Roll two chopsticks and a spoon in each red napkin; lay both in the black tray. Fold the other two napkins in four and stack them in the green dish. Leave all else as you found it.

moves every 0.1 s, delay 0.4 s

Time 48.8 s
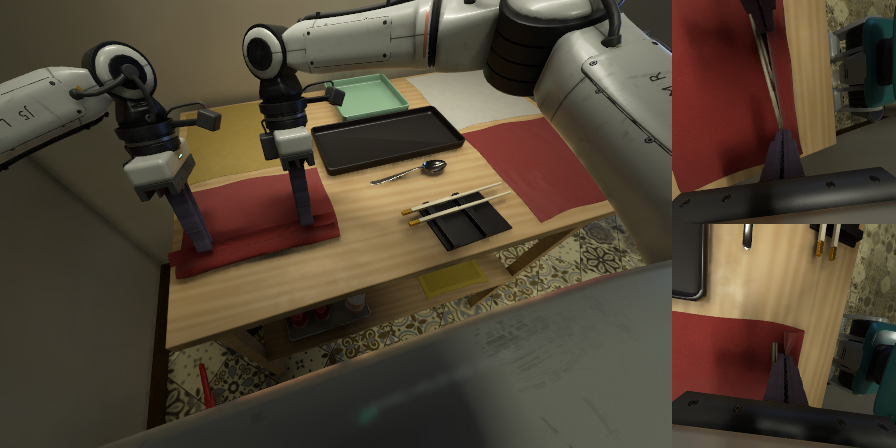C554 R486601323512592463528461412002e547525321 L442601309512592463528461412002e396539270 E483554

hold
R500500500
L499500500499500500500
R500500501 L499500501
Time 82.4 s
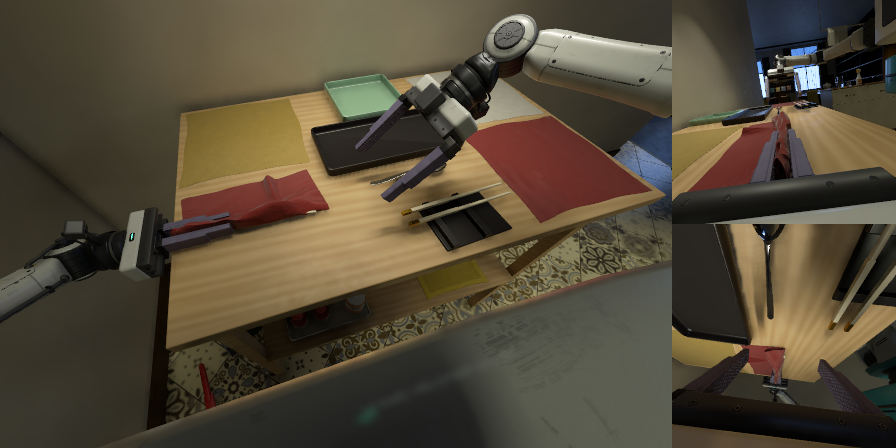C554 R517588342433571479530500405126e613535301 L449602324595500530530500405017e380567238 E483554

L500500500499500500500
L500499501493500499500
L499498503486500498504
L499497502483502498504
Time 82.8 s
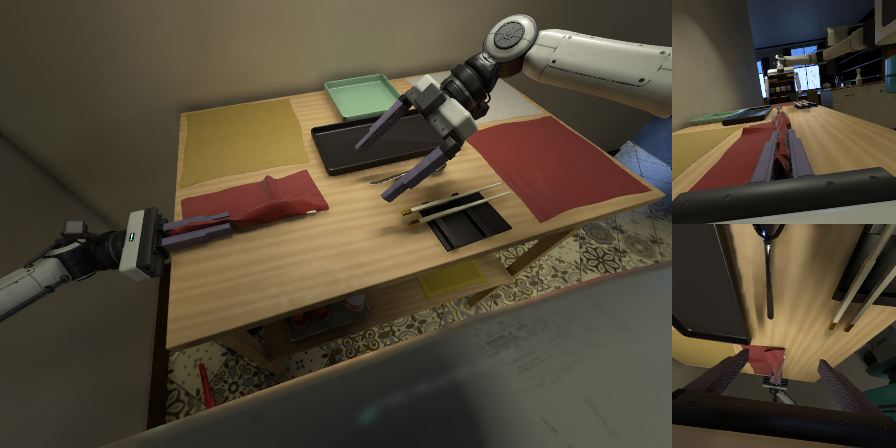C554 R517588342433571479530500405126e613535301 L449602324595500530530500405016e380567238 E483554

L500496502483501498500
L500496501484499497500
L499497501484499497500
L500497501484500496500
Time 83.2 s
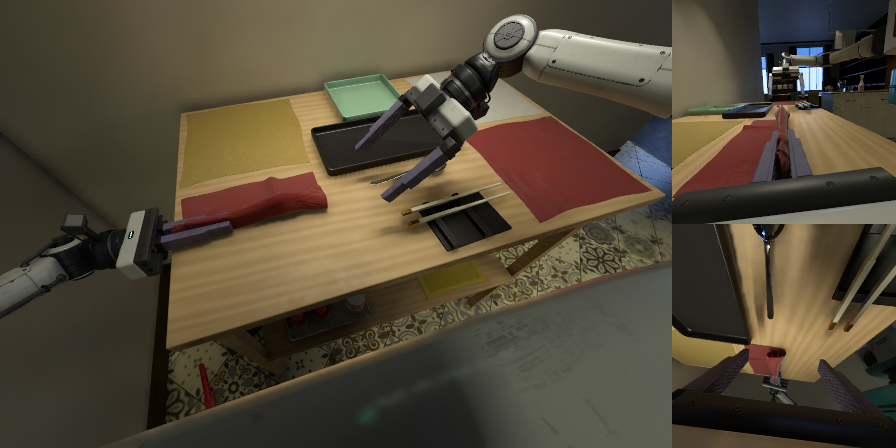C554 R517588342433571479530500405126e613535301 L449602324595503530530483406014e379564238 E483554

L500497502484499496500
L500498501484499497500
L499498501484499497500
L499498501484499496500
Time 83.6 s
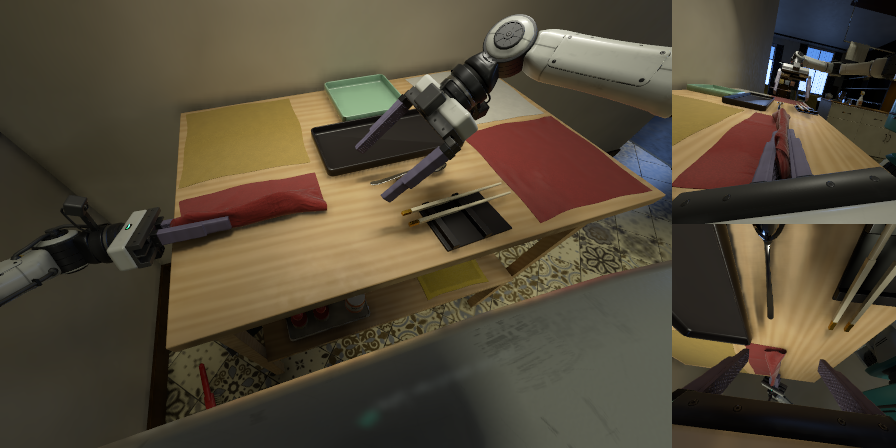C554 R517588342433571479530500405126e613535301 L449600325595506530529459414014e378562239 E483554

L500498502484498496500
L500499502484498496500e499492504
L500499501484499496500
L499498501485499496500
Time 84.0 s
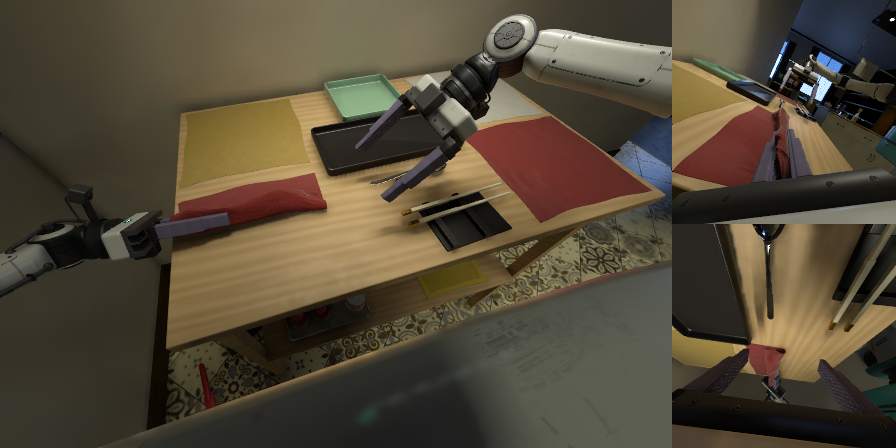C554 R517588342433571479530500405126e613535301 L449600326595508530528440425014e377560239 E483554

L499499501485498496500
L499499501484498495500
L500499502484498495500
L500500502485499495500
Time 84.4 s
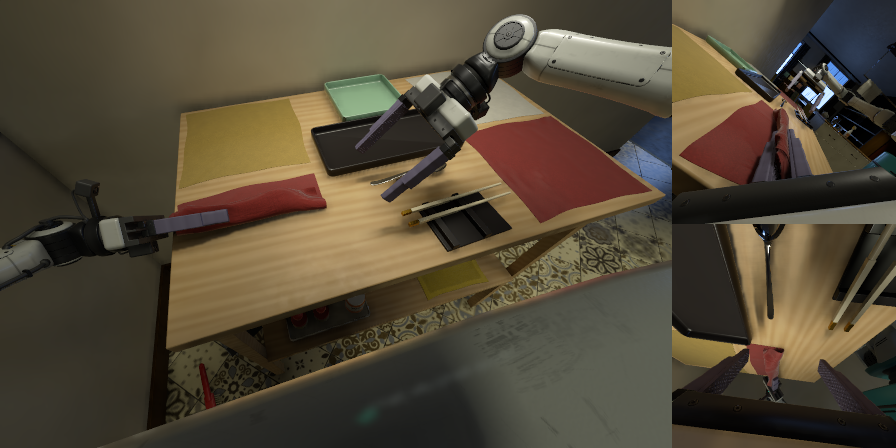C554 R517588342433571479530500405126e613535301 L449599326595510529526422442014e377557241 E483554

L500500501485499495500
L499500501484498495500
L499501501484498494500
L500501502485498494500
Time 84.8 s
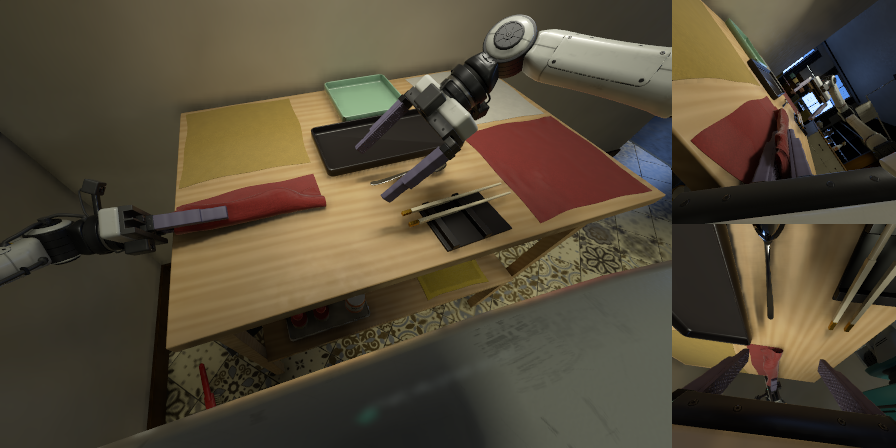C554 R517588342433571479530500405126e613535301 L448599327595510530520408466014e377555242 E483554

L500501502485499494500
L499500502485499495500
L499499501485498495500e500494504
L500499501484498495504
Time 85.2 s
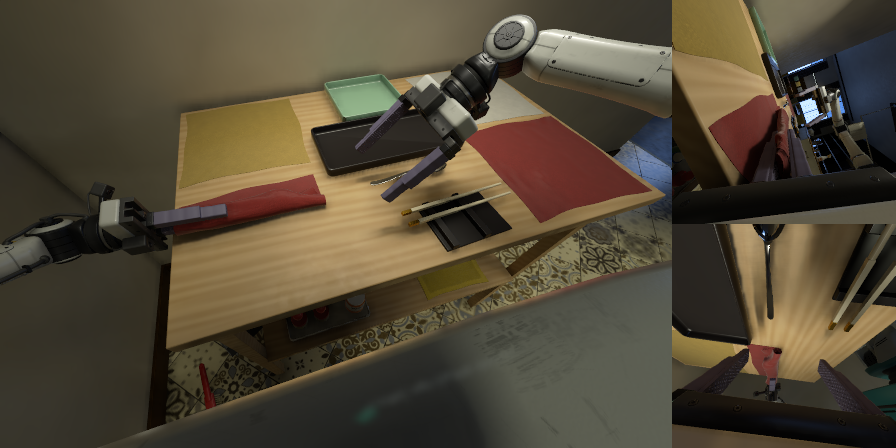C554 R517588342433571479530500405126e613535301 L448599328595509530514402486014e377555243 E483554

L500499501484499496500
L500499502484499496500
L500499501484498496500
L499499501485498495500
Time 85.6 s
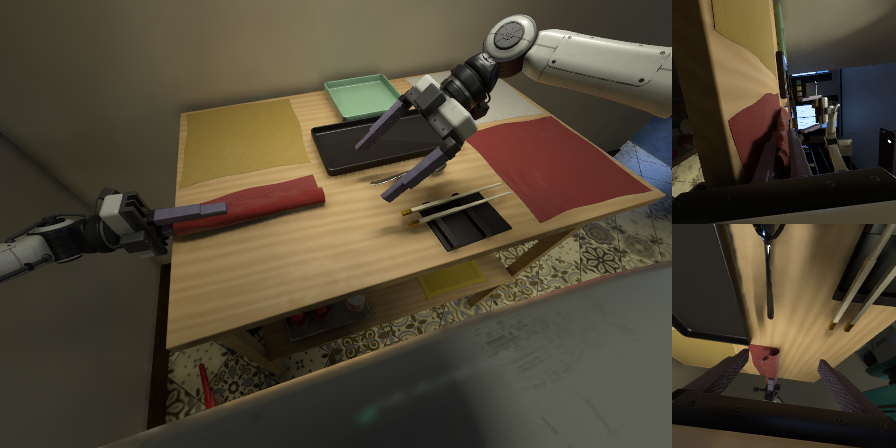C554 R517588342433571479530500405126e613535301 L448599328595509530505401513014e378553245 E483554

L499500501486498495500
L500501501491499497500
hold
hold
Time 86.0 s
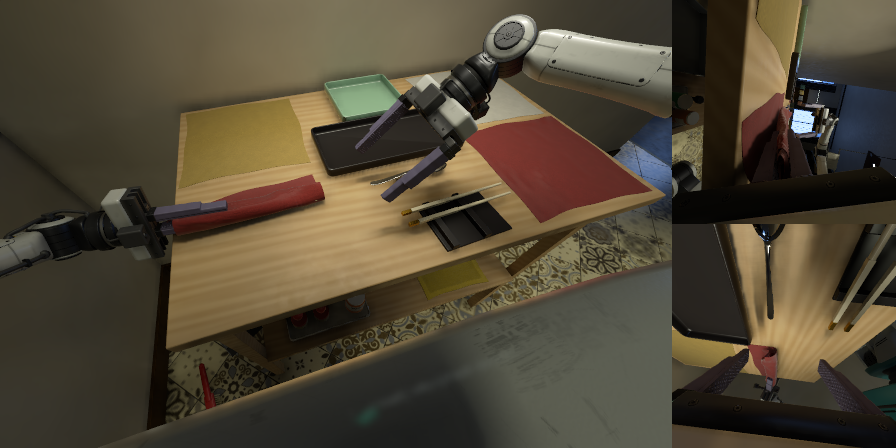C554 R517588342433571479530500405126e613535301 L448599329595510530498407536014e378551246 E483554

hold
hold
hold
hold
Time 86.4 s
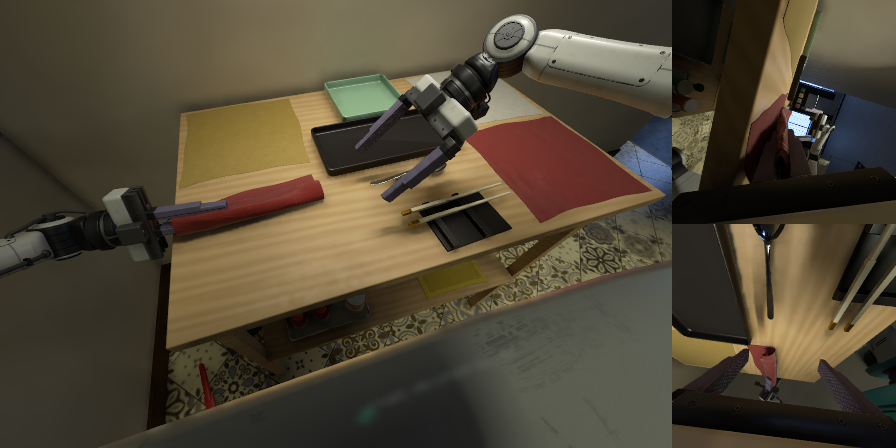C554 R517588342433571479530500405126e613535301 L448599329595510530495410544014e378551246 E483554

hold
hold
hold
hold
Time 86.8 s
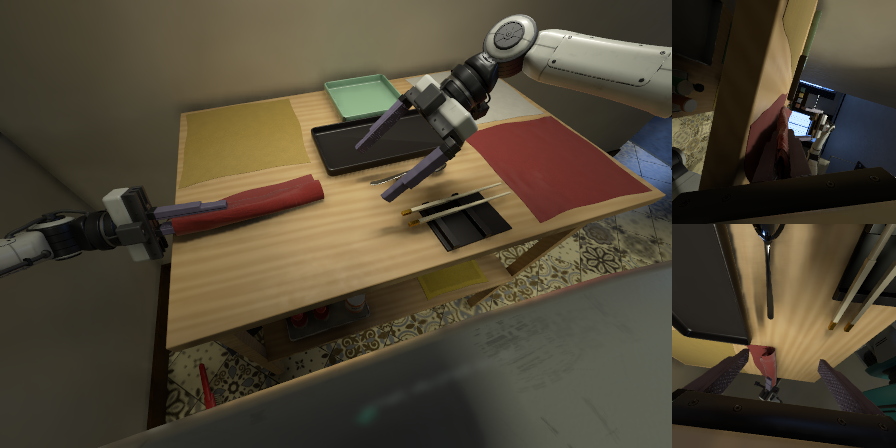C554 R517588342433571479530500405126e613535301 L448599329595510530495410543014e378551246 E483554

hold
hold
hold
hold
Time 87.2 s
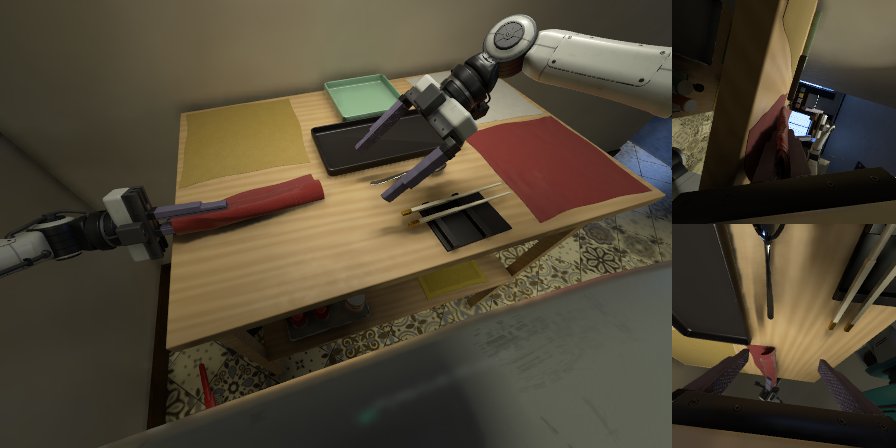C554 R517588342433571479530500405126e613535301 L448599329595510530495410543014e378551246 E483554

hold
hold
hold
hold
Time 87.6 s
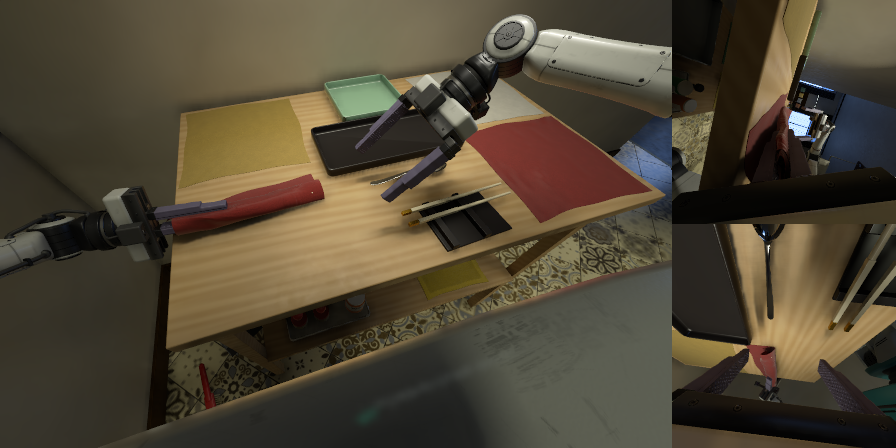C554 R517588342433571479530500405126e613535301 L448599329595510530495410543014e378551246 E483554

hold
hold
hold
hold
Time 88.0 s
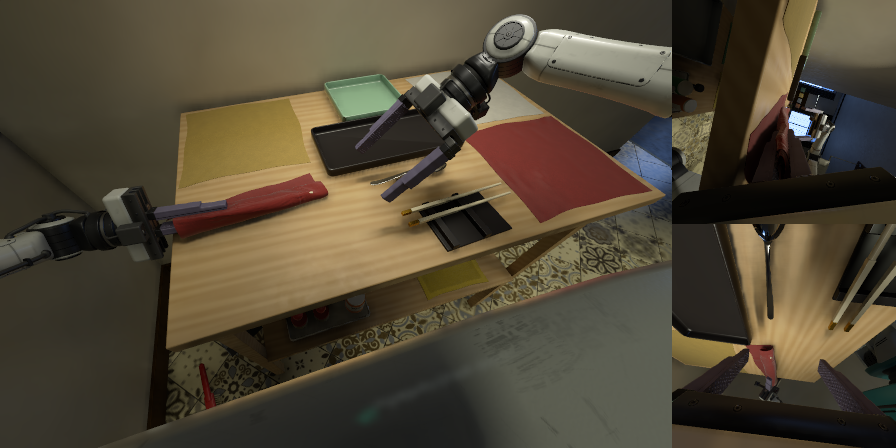C554 R517588342433571479530500405126e613535301 L448599329595510530495410543014e378551246 E483554

hold
hold
hold
hold
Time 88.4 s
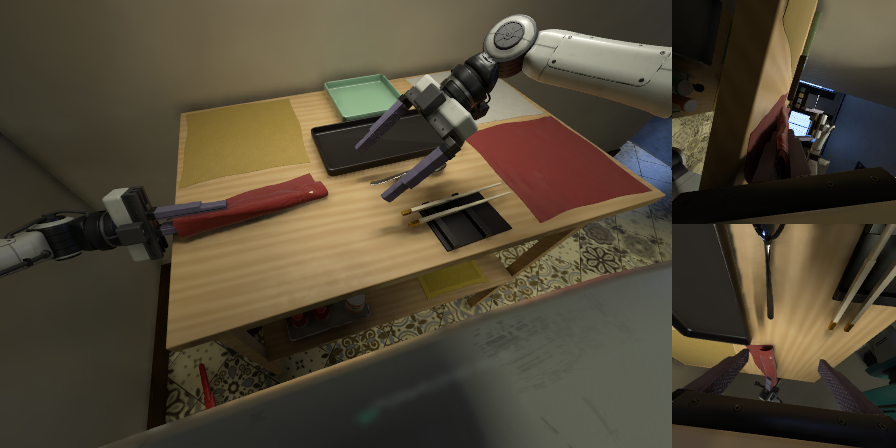C554 R517588342433571479530500405126e613535301 L448599329595510530495410543014e378551246 E483554

hold
hold
hold
hold
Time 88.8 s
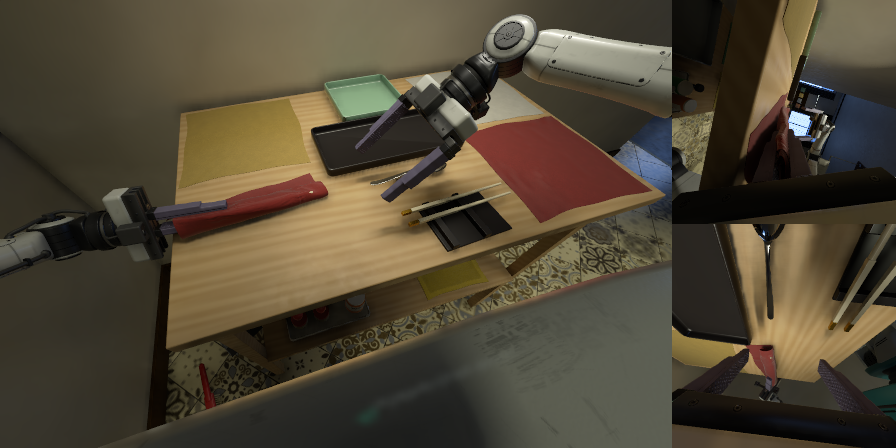C554 R517588342433571479530500405126e613535301 L448599329595510530495410543014e378551246 E483554

hold
hold
hold
hold
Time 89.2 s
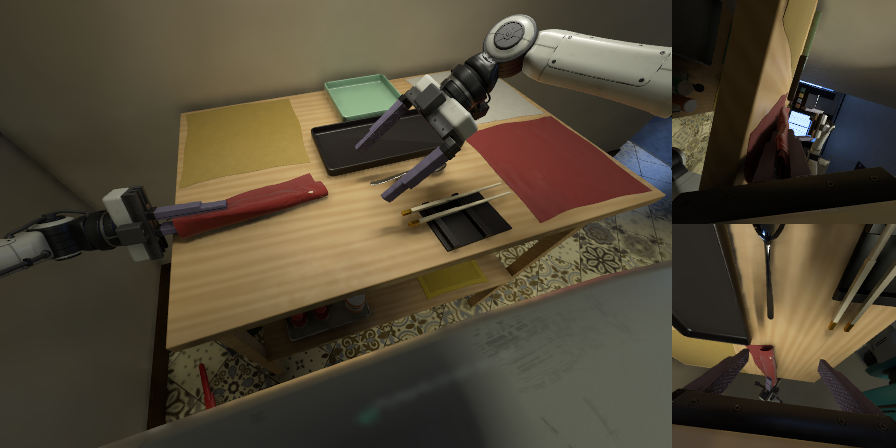C554 R517588342433571479530500405126e613535301 L448599329595510530495410543013e378551246 E483554

hold
hold
hold
hold
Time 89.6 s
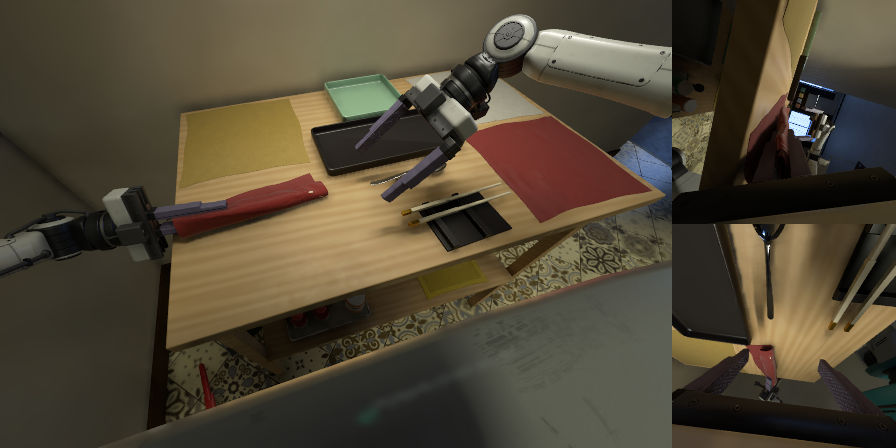C554 R517588342433571479530500405126e613535301 L448599329595510530495410543013e378551246 E483554

hold
hold
hold
hold
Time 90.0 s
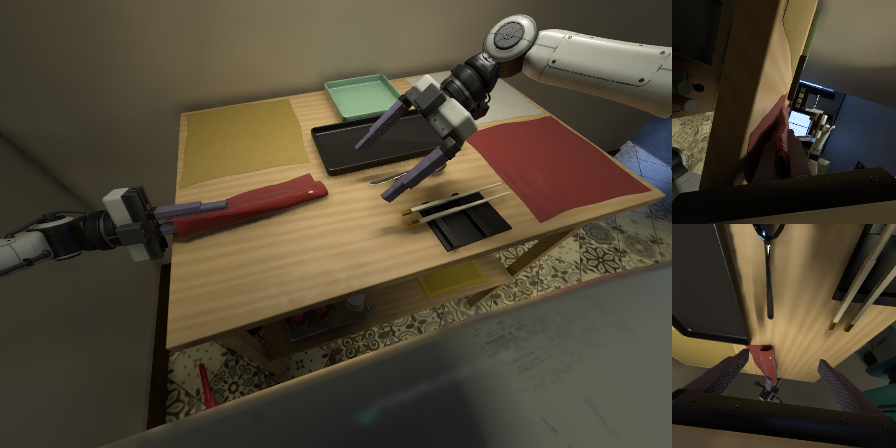C554 R517588342433571479530500405126e613535301 L448599329595510530495410543013e378551246 E483554

hold
hold
hold
hold
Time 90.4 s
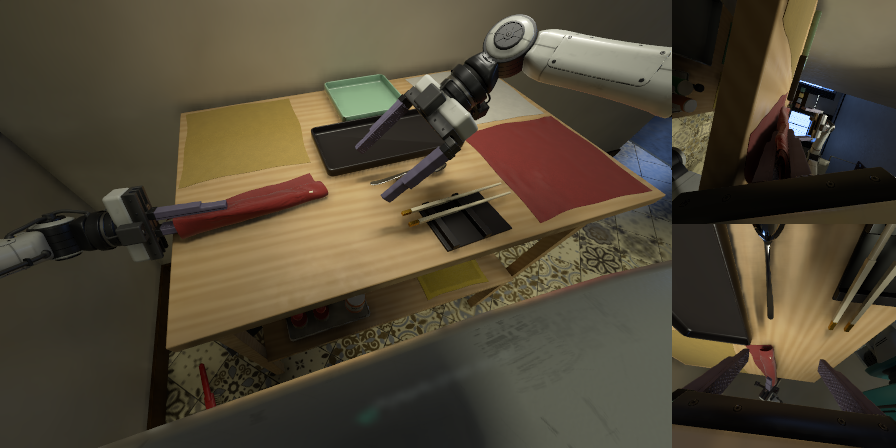C554 R517588342433571479530500405126e613535301 L448599329595510530495410543013e378551246 E483554

hold
hold
hold
hold
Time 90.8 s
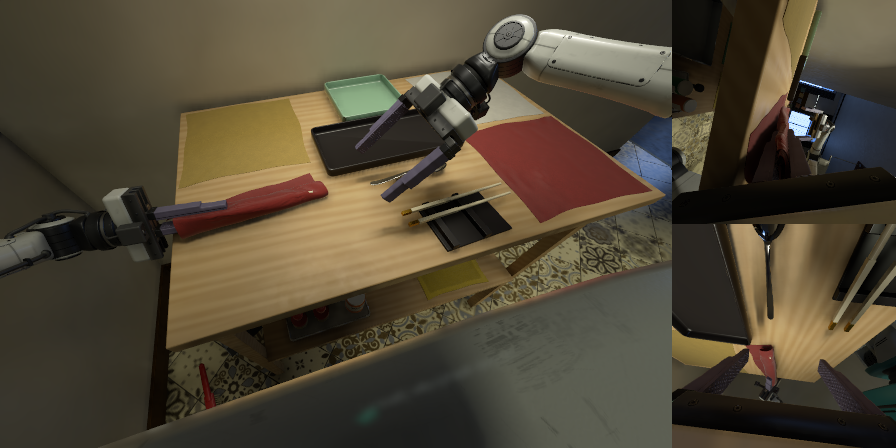C554 R517588342433571479530500405126e613535301 L448599329595510530495410543013e378551246 E483554

hold
hold
hold
hold
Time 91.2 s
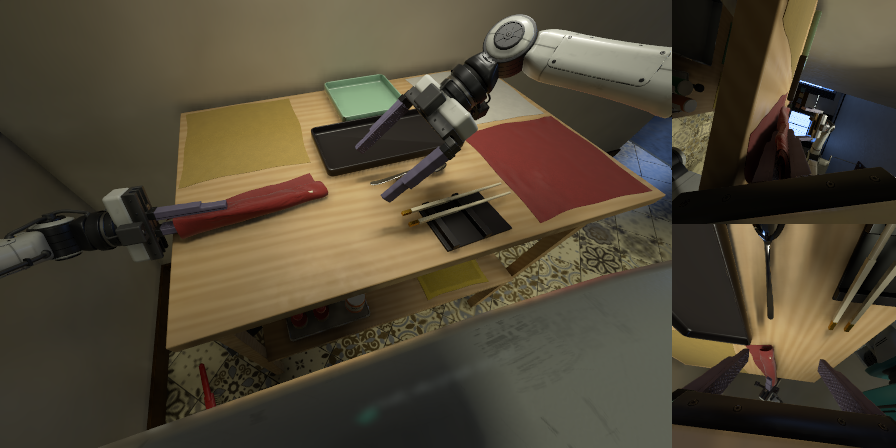C554 R517588342433571479530500405126e613535301 L448599329595510530495410543013e378551246 E483554

L499499501493500499500
L499499502486499497500
L500500502484499496500
L500502501484499495500
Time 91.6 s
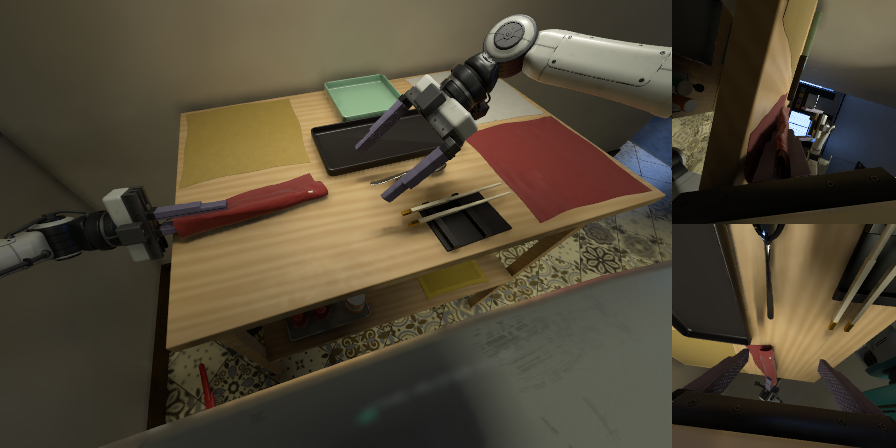C554 R517588342433571479530500405126e613535301 L448599329595510530495410543013e378551246 E483554

L499502501484499495500
L499501502484498495500
L500502502484498495500e502497505
L500503501485499495500
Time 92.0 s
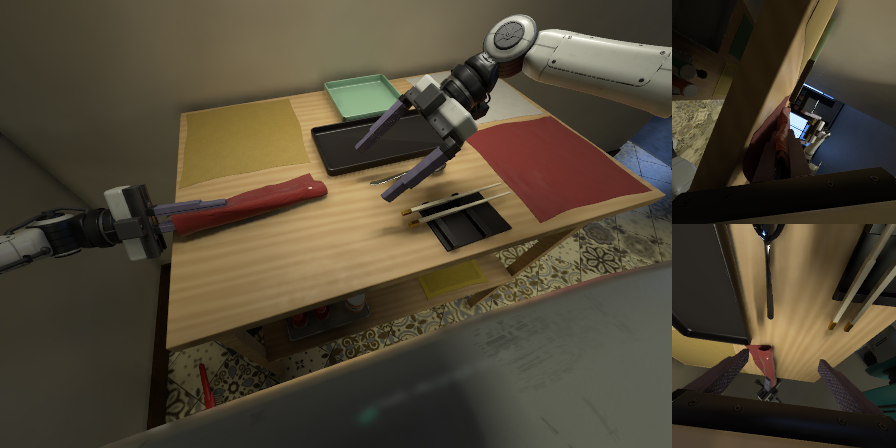C554 R517588342433571479530500405126e613535301 L447599330595510529490420559013e378551247 E483554

L500502501485499494500
L499501502485499494504
L499502501484499494500
L500503501484499494500
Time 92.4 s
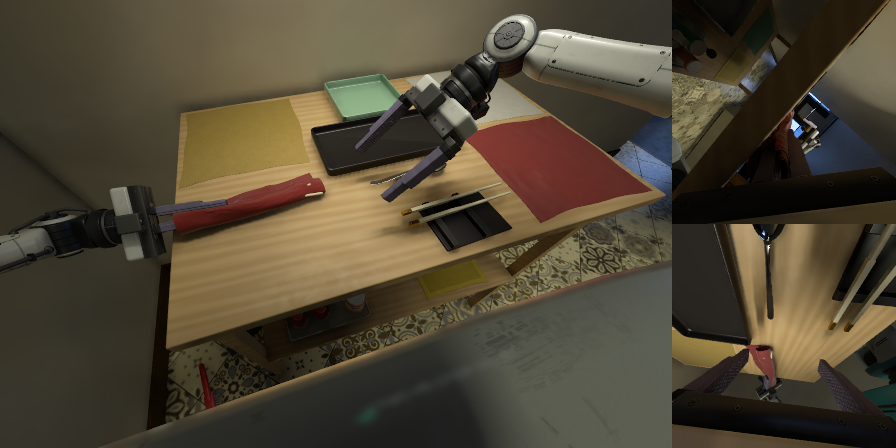C554 R517587342433571479530500405126e613535301 L447599331595509530481440578013e380550250 E483554

L500503501485499494500
L500503501485499494500
L500503502485500493504
L500505501485500493500e507503509
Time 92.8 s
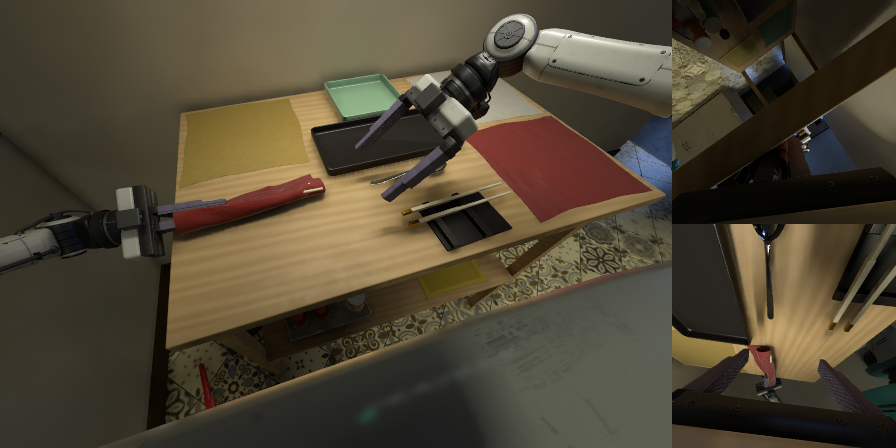C554 R517587342433571479530501405126e613535301 L447600331595506530475461589012e381551251 E483554

L500506501484500493500
L499506501485500494504
L499505500491500496504
hold
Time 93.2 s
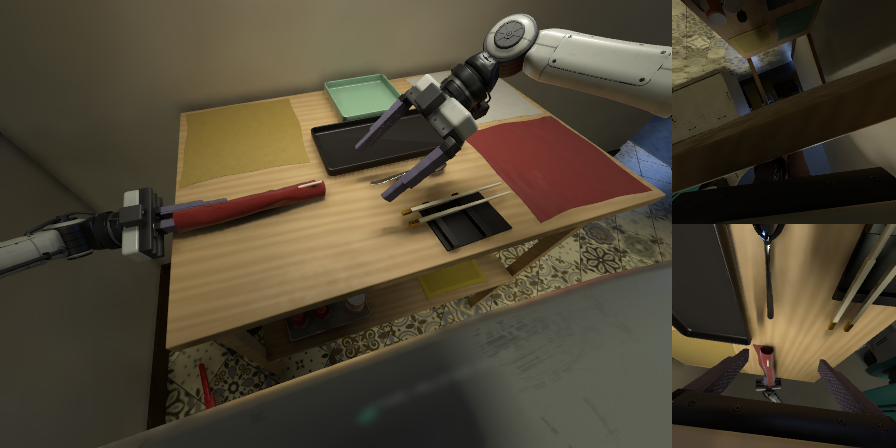C554 R517587342433571479530501405126e613535301 L447600332596503529472482594011e382552253 E483554

hold
hold
hold
hold
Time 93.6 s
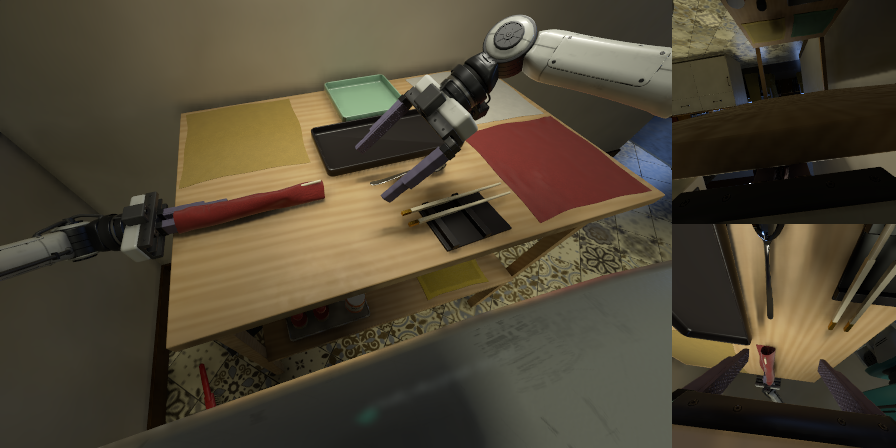C554 R517588342433571479530501405126e613535301 L446601333596500529471500596012e384553255 E483554

hold
hold
hold
hold
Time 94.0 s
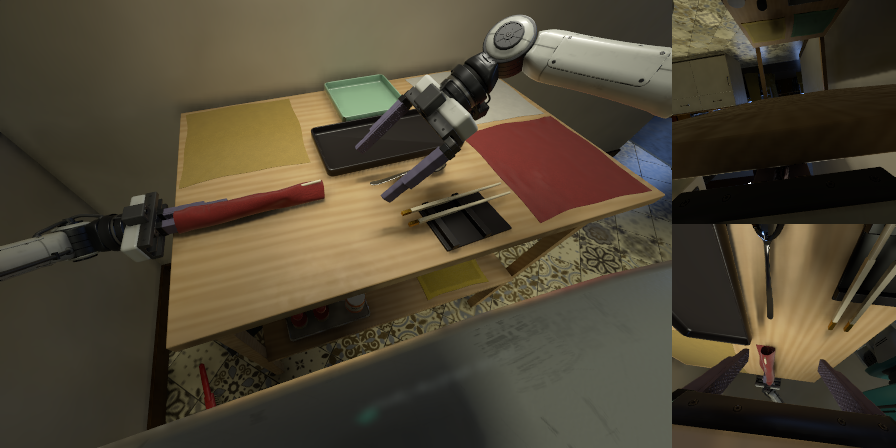C554 R517588342433571479530501405126e613535301 L446601333596500529471500596012e384553255 E483554

hold
hold
hold
hold
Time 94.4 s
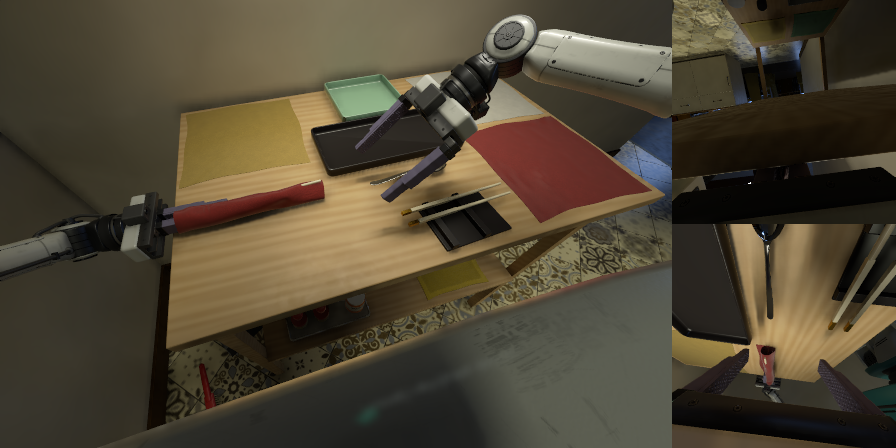C554 R517588342433571479530501405126e613535301 L446601333596500529471500596012e384553255 E483554

hold
hold
hold
hold
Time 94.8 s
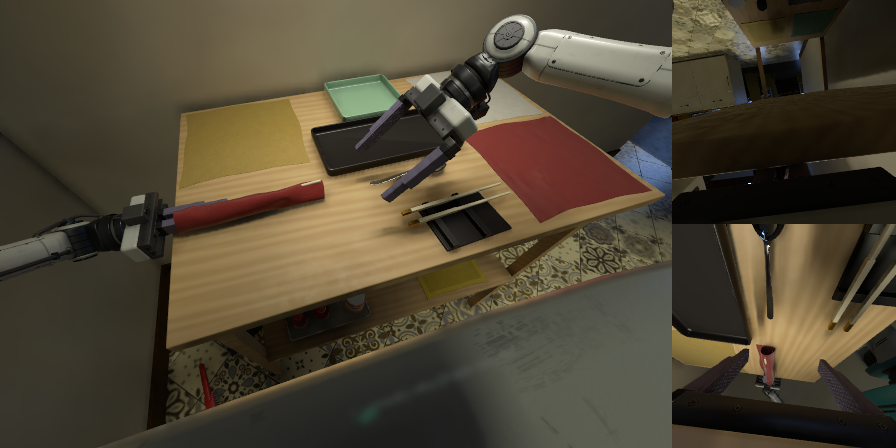C554 R517588342433571479530501405126e613535301 L446601333596500529471500596012e384553255 E483554

hold
hold
hold
hold
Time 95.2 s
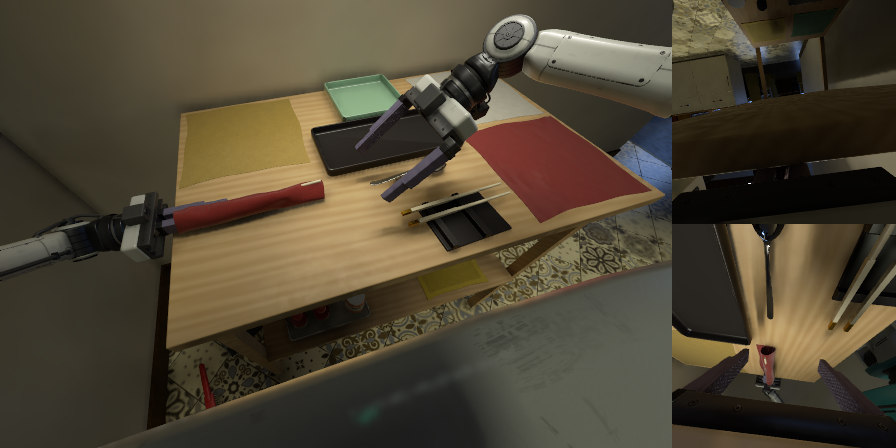C554 R517588342433571479530501405126e613535301 L446601333596500529471500596012e384553255 E483554

hold
hold
hold
hold
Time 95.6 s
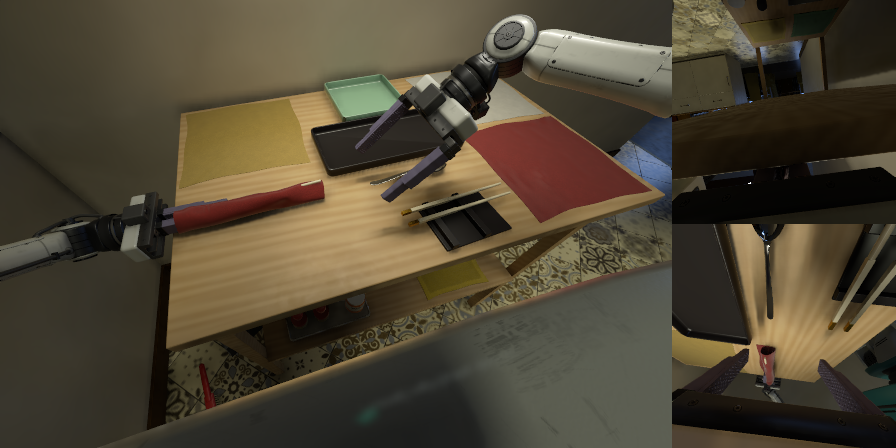C554 R517588342433571479530501405126e613535301 L446601333596500529471500596012e384553255 E483554

hold
hold
hold
hold
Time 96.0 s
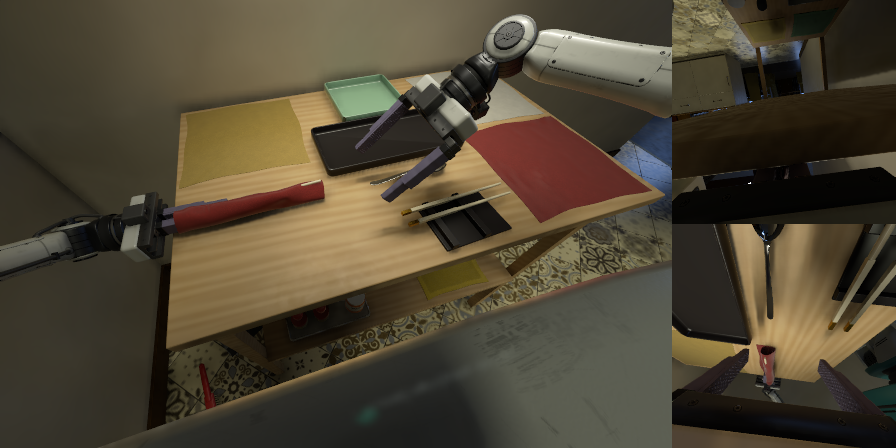C554 R517588342433571479530501405126e613535301 L446601333596500529471500596012e384553255 E483554

hold
hold
hold
hold
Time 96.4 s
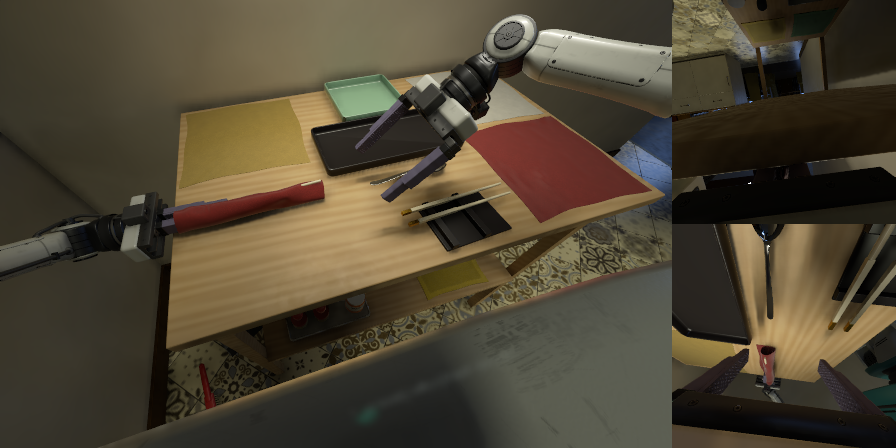C554 R517588342433571479530501405126e613535301 L446601333596500529471500596012e384553255 E483554

hold
hold
hold
hold
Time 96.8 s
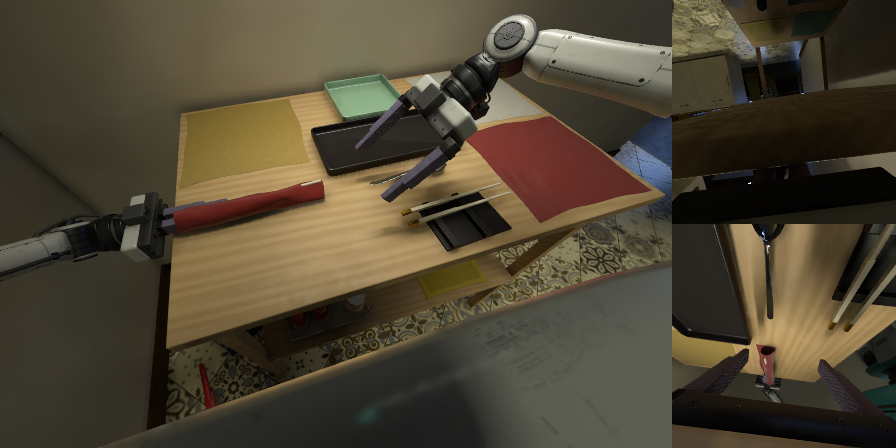C554 R517588342433571479530501405126e613535301 L446601333596500529471500596012e384553255 E483554

hold
hold
hold
hold
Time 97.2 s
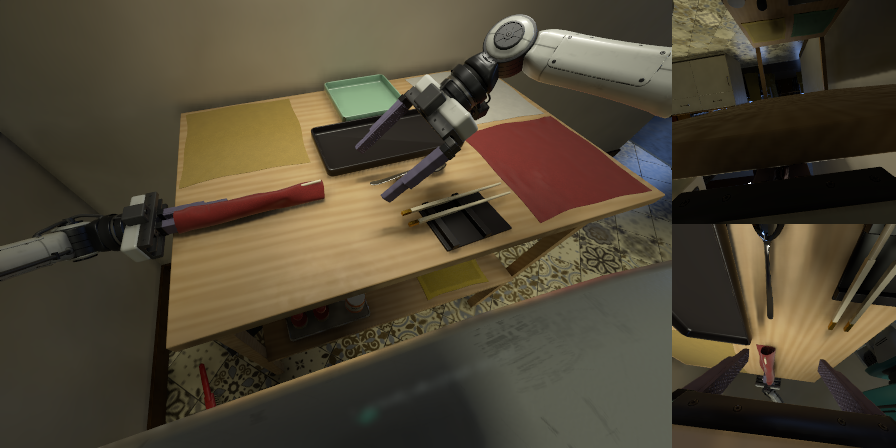C554 R517588342433571479530501405126e613535301 L446601333596500529471500596012e384553255 E483554

hold
hold
hold
hold
